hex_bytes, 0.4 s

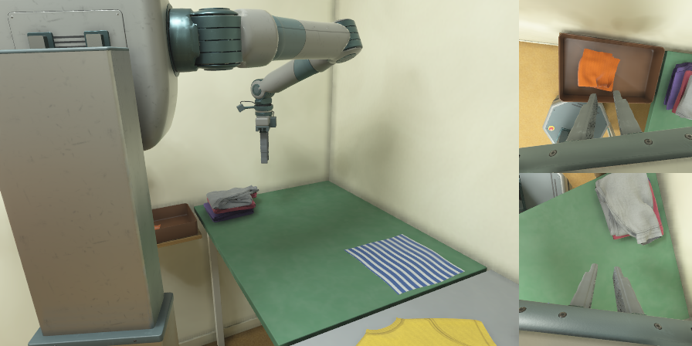R 8 382 1264, 0 100 0, 12 0 99, 30. L -482 464 1204, 17 98 7, 78 -18 60, 31. Base. Camera 1414, -1 33 94, 100 3 0

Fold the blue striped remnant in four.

800800800800800800C486859DD73C8E0876559C2D800800800
